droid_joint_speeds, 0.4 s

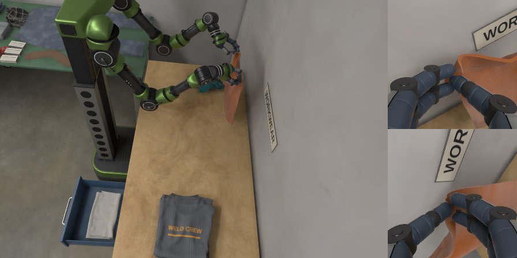R joints -1 25 110 33 -49 146, 749 -130 1336, 75 23 -62, -50 -41 -76, 0, tips 0 -8 145, 12 6 147, -12 6 147. L joints -3 33 105 41 -98 55, 745 100 1336, 88 -18 -45, -38 -83 -41, 0, tips 0 5 145, 12 -5 147, -12 -4 146. Torso joints 788. Base. Camera 425 -1239 2432, 7 57 -82, 99 3 10

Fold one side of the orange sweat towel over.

[0.00, -0.03, -0.02, 0.02, 0.04, -0.04, 1.00, 0.000, 0.000, 0.000, 0.000, 0.000, 0.000, 0.000, 0.000, 0.000, 0.00, -0.03, -0.01, 0.00, 0.03, -0.03, 1.00, 0.000, 0.000, 0.000, 0.000, 0.000, 0.000, 0.000, 0.000, 0.000, -0.081, 0.000, 0.000, 0.000]
